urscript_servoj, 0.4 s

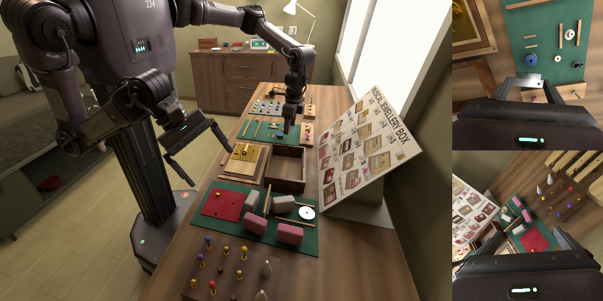R joints -16 4 -9 138 9 -88 29, 439 -181 231, 56 7 -82, -36 -88 -32, 110. L joints 74 52 -97 80 -69 -6 114, 502 329 75, 0 0 -100, 6 100 0, 67. Torso joints 782. Base. Camera 674 -489 550, -42 69 -59, 87 49 -5
servoj([-0.2748, 0.0778, -0.1602, 2.4167, 0.1568, -1.5289, 0.4998]) # right
rq_move(0) # right
servoj([1.2886, 0.9057, -1.6913, 1.3911, -1.1992, -0.1126, 1.9851]) # left
rq_move(99) # left
set_torso([0.782])
set_base([0.000, 0.000, 0.0000])

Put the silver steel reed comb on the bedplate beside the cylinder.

servoj([-0.2727, 0.0789, -0.1608, 2.4175, 0.1568, -1.5316, 0.5012]) # right
servoj([1.3527, 0.9280, -1.7962, 1.5755, -1.1682, -0.1341, 1.5432]) # left
rq_move(112) # left
